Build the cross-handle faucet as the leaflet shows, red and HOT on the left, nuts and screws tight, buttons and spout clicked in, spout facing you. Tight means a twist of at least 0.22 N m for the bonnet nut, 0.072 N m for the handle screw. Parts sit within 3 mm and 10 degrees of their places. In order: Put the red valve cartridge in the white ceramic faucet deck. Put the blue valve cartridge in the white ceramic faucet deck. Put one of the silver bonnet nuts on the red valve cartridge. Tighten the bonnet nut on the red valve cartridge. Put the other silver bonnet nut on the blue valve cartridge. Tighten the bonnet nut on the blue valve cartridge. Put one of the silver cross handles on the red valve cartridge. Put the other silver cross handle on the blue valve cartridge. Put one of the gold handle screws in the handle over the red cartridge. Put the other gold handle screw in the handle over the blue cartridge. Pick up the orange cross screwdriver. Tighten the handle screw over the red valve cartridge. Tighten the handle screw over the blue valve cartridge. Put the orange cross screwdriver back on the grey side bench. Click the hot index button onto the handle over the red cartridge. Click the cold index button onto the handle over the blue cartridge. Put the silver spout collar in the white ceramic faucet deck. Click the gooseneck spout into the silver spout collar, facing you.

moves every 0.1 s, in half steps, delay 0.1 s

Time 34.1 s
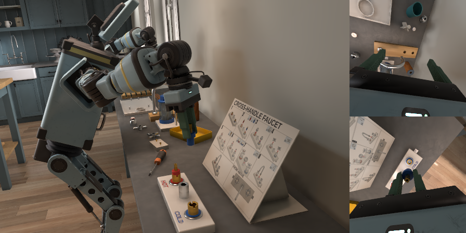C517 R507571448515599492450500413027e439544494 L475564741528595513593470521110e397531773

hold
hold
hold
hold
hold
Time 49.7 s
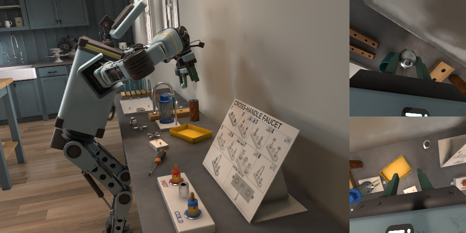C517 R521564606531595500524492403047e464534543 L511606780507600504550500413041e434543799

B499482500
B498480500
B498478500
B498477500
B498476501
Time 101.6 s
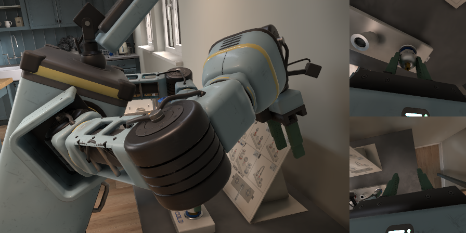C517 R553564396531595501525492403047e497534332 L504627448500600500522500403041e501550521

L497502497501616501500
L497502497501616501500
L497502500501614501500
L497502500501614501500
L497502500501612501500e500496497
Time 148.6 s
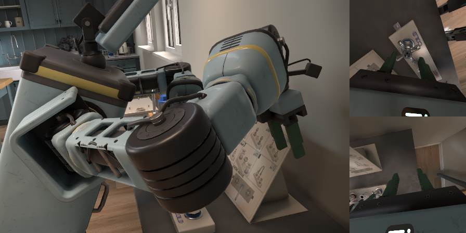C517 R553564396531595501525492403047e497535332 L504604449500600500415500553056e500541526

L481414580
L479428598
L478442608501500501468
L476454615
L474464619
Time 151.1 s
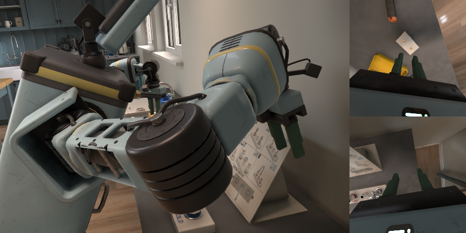C517 R553564396531595501525492403047e498535332 L470605601499600500415500553024e393551599

L495590527
L497566511500500500500
L498534504
hold
hold
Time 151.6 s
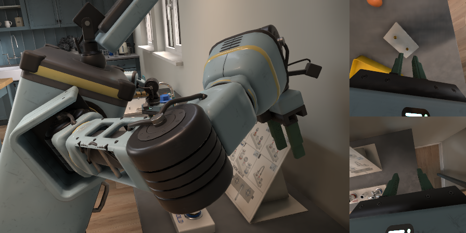C517 R553564396531595501525492403047e498535332 L468622606500600500415500553024e394552599

hold
L503514494
L502528490
L500536492
L499538496501500499500
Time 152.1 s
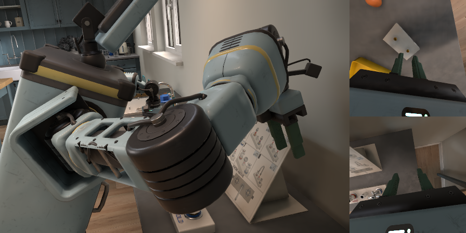C517 R553564396531595501525492403047e498535332 L469626605500600500415500553024e395552599

L500536500
L500530500
L500518500
L501508499
hold
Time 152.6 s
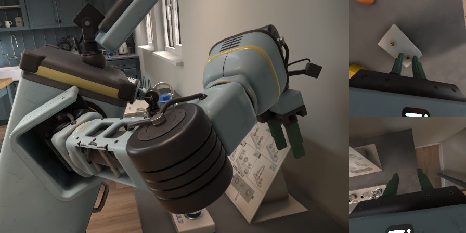C517 R553564396531595501525492403047e498535332 L469634605500600501415500553024e397553600

L500500500
L500498500500500500476
hold
L500500500
hold
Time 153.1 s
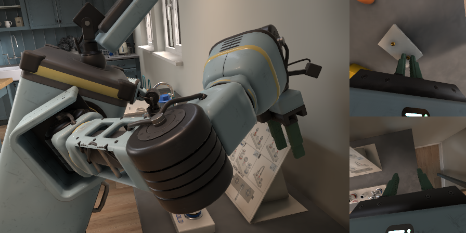C517 R553564396531595501525492403047e498535332 L469634605500600501415500553008e397553600

hold
hold
L500476500
L500448500
L500418494
L502396487
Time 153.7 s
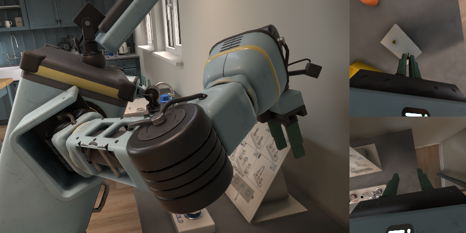C517 R553564396531595501525492403047e498535332 L469626605501600501415500553008e394551599

L505386473e493500498
L509388459e504502502
L513394444e518500505
L515404428
L519418414
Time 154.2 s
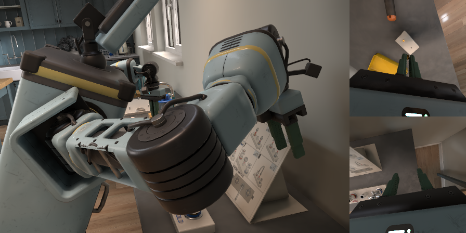C517 R553564396531595501525492403047e498536332 L471596594501600501415500553008e396551600

L522428403
L522442395
L524454388
L526466384
L526476381e603474500
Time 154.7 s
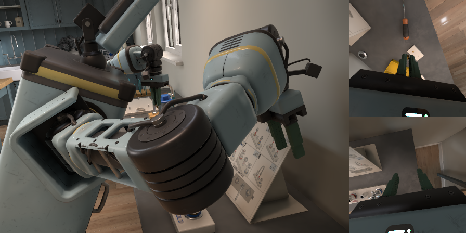C517 R553564396531595501525492403047e498535332 L477580566501600501415500553008e416547602

L526486381e609468491
L526492378e618466480
L526502378e623472468
L526510378e625474455
L526520378e622480447
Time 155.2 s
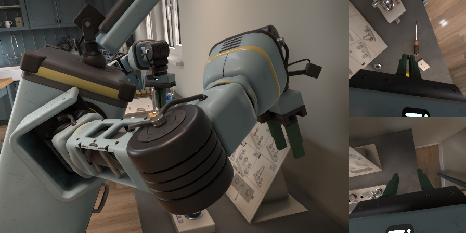C517 R553564396531595500525492403047e498535332 L484577534500600501415500553008e448539595

L526530381e620486432
Re499494501 L524544385
L522556395
L519574412
L514590433
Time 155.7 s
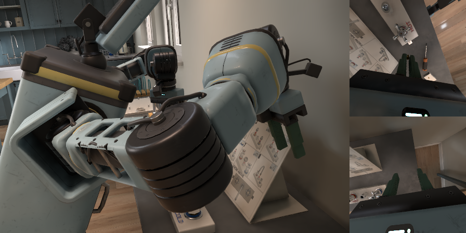C517 R553564396531595501525492403047e497535332 L490588504500600501415499553008e477540576

L509578459
L503556483
L500530494
hold
L501502499
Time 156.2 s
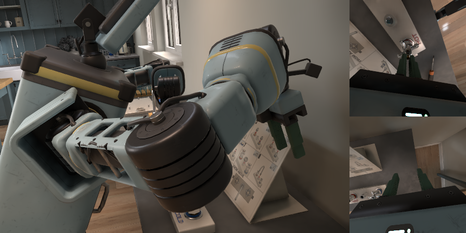C517 R553564396531595501525492403047e497535332 L492603496500600500415500553008e482547572

hold
L501504501
L501516504
L503530506
L501534504
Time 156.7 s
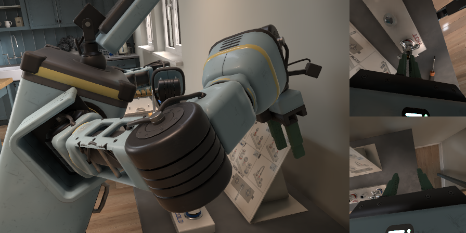C517 R553564396531595501525492403047e497535332 L492607497500600500415500553008e481549572

L501532501
L501526501
L500518500
L500510500
hold
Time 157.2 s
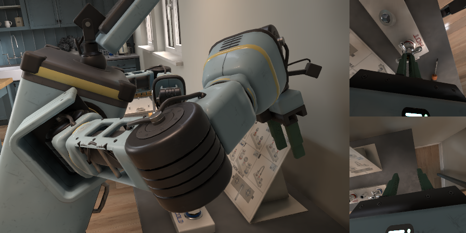C517 R553564396531595501525492403047e497535332 L492613497500600500415500553008e481553572

hold
L500500500500500500512
hold
hold
hold
hold
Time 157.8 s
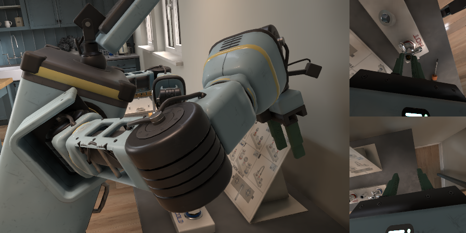C517 R553564396531595501525492403047e497535332 L492613497500600500415500553020e481553572

hold
L500476500
L498446504e496462504
L498418518e482444516
L494400535
L488402558
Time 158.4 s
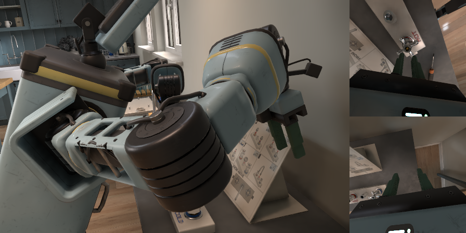C517 R553564396531595501525492403047e497534332 L492596501500600500415500553020e477543576

L484414577500500500504
L481432594
L480448605501500501500
L480464614
L479476618
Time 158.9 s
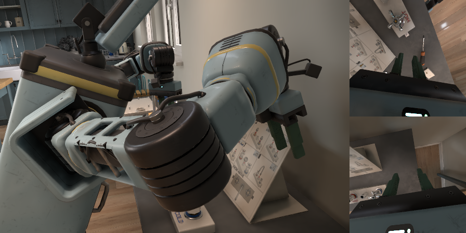C517 R553564396531595501525492403047e497534332 L487579527501600500415501553024e452539594

L476488621
L476498621
L477510619
L479522618
L479534615
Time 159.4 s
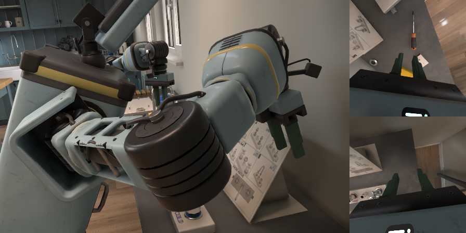C517 R553564396531595501525492403047e497534332 L480579559500600500415500553024e420546602

L480546611
L481562603
L482576596500500500500
L484590580
L489604565e466512493
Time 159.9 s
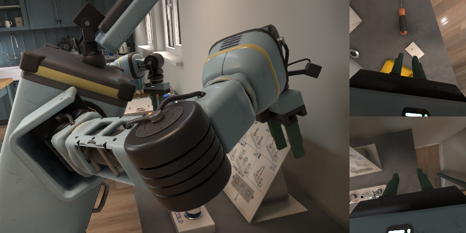C517 R553564396531595501525492403047e497534332 L475597586500600499415500553024e400550601

L493612545e485512498
L496608528e496508498
L497586514e503504500
L497560506e507504499
L499530501e506502500
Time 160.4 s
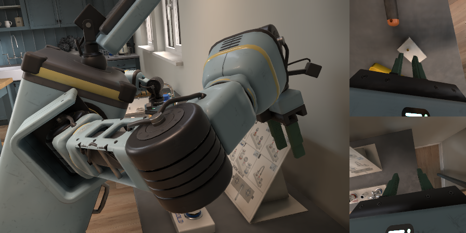C517 R553564396531595501525492403047e497535332 L473621593500600500415500553024e399552600

Le503502500
hold
hold
L503514500
L504528502
L503536503
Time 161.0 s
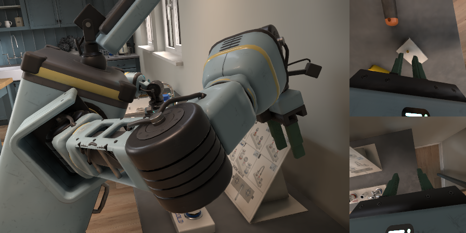C517 R553564396531595501525492403047e497535332 L474625593500600500415500553024e400553600

L501538501
L500534500
L499528499
L500518500
hold
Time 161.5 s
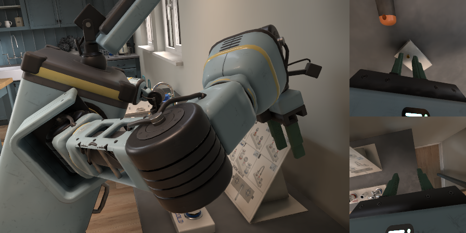C517 R553564396531595501525492403047e497535332 L474633593500600500415500553024e402554601

hold
L500500500500500500476
hold
hold
hold
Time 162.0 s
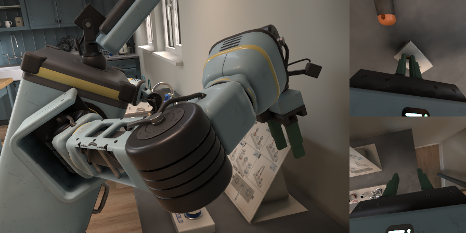C517 R553564396531595501525492403047e497535332 L474634594500600500415500553008e402554601

hold
hold
L500474500
L500444497
L502414490
L504394480
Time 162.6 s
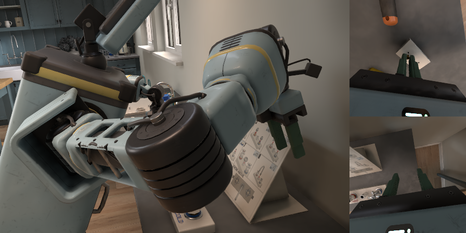C517 R553564396531595501525492403047e497535332 L474623593501600500415500553008e400552600

L507386463
L510390447
L514400427
L519412412
L521424402
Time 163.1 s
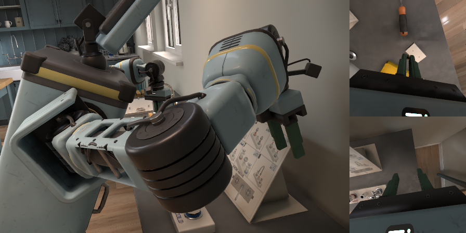C517 R553564396531595501525492403047e497535332 L477594576501600500415500553008e406551602

L522436392e592492508
L524450385e605482501
L524458382
L523466378
L523472378
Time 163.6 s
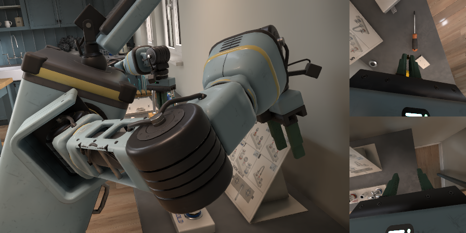C517 R553564396531595500525492403047e498535332 L484581545500600500415500553008e435546600

L524480376
L523486375
L523490375500500500500e625468425
L525494374e615466415
L526500375e604472406
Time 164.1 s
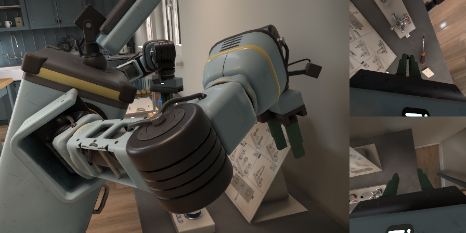C517 R553564396531595500525492403047e498535332 L490577511500600501415499553008e470538582

L524506376
L524512376
L524514376
L524522376
L526528378
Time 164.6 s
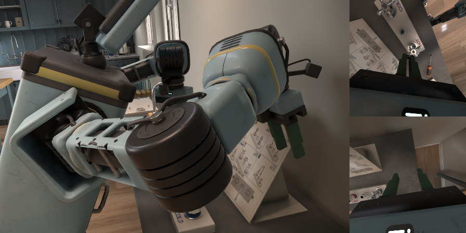C517 R553564396531595500525492403047e497535332 L497580477500600501415499553008e492535552

L526540384
L523552389
L519570403
L517582421
L513574452
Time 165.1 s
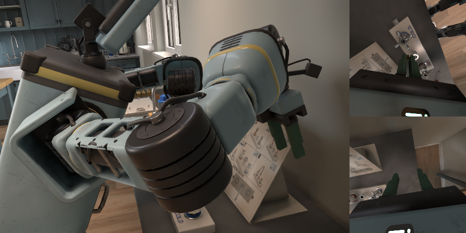C517 R553564396531595501525492403047e497535332 L502596449499600501415499553008e500542525

L506556480
L504530496
L503510500
L501502501
hold
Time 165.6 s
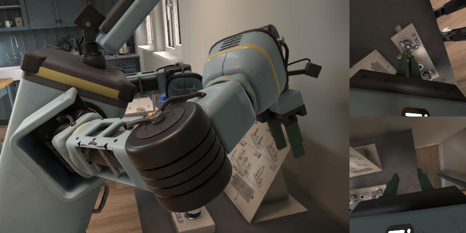C517 R553564396531595501525492403047e497535332 L503603446500600500415500553008e501546522

hold
hold
hold
L501498501
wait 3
L501516504
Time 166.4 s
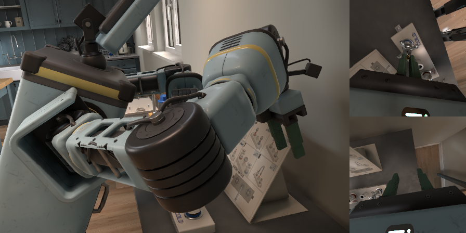C517 R553564396531595501525492403047e497535332 L503603446500600500415500553008e501546523

L504530507
L504536507
L503534503
L500526500499500499500
L499518499
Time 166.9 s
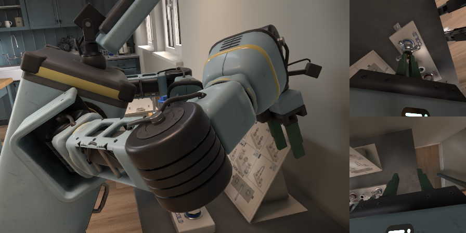C517 R553564396531595501525492403047e497535332 L504611448500600500415500553008e501551524

hold
hold
L500500500
hold
L500500500500500500512
hold
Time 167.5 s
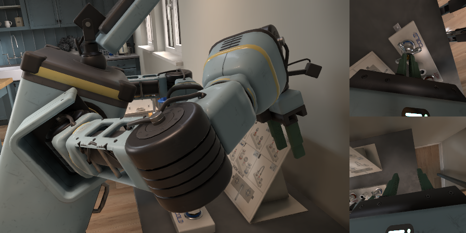C517 R553564396531595501525492403047e497535332 L504613448500600500415500553008e501552524

hold
hold
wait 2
L500472503
L497442508500498500500
L488416528500494500500
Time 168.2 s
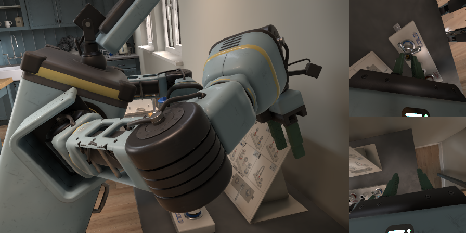C517 R553564396531595501525492403047e497535332 L504608448501600500415501553020e501548525

L480404552501490501532
L470412577501486501500
L461428596501482501500
L456446609500480500500
L453462614500482500500e453476614
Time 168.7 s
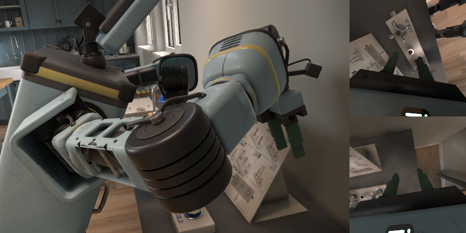C517 R553564396531595501525492403047e497535332 L496586467501600500409501542052e495537546

L453484614501482501500e446490613
L456506606503482503500e444504601
L470526574503486503500
L483536538501492501500
L494528514
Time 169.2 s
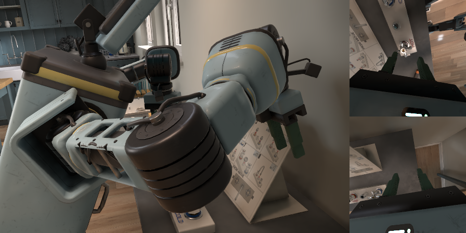C517 R553564396531595501525492403047e497535332 L486586492500600500404500528052e483538569

hold
hold
hold
B500502500
B500505500
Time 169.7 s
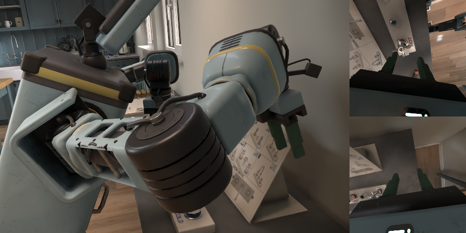C517 R553564396531595501525492403047e497535332 L485589493500600500404500527052e483539569

B500509500
B501514500
B501519500
B501523500
B501526500
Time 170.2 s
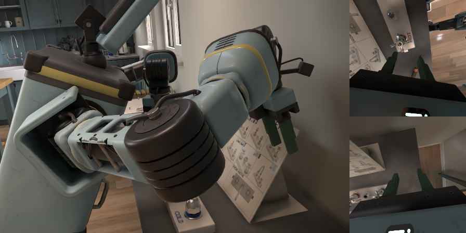C517 R551564404531595501525493403047e496535340 L484589501500600501404500527052e481539578

B501529500
B501532500
B501534500
B501536500
B501536500
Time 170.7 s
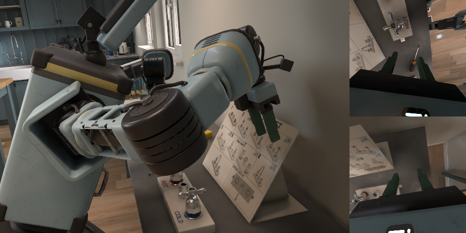C517 R548564422531595501525492403047e492535358 L480589519500600500404500527052e478539595

B501536500
B501536500
B501535500
B501533500
B501531500
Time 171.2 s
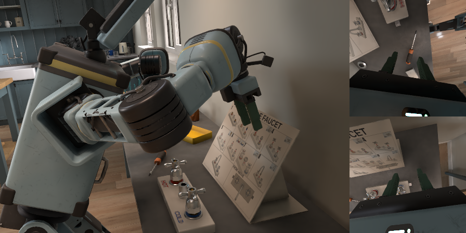C517 R543564441531595500525492403047e488535377 L476589538500600500404500527052e473539614

B501528499
B501524499
B500521500
B500517500
B500512500
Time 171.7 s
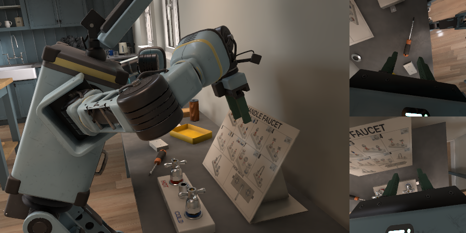C517 R540564454531595500525492403047e485535390 L473589551500600500404500528052e471539627

B501507500
hold
hold
hold
hold
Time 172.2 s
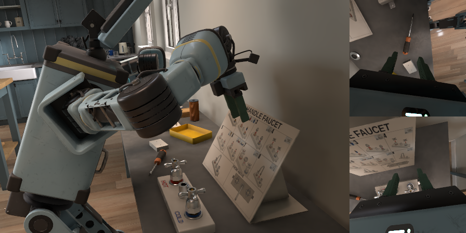C517 R540564455531595501525492403047e485535391 L473589552500600500404500528052e471539628

hold
hold
hold
L500504500
L500524500
L500550500
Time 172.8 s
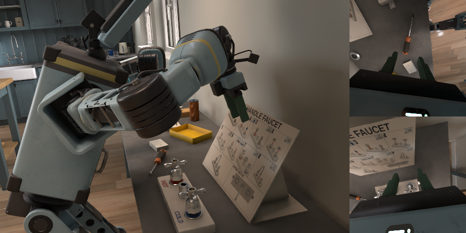C517 R540564455531595501525492403047e485535391 L473590552500600500404500528052e471540629

L500582500
L500604500
L499612499
L497608500e499564501
L499584501
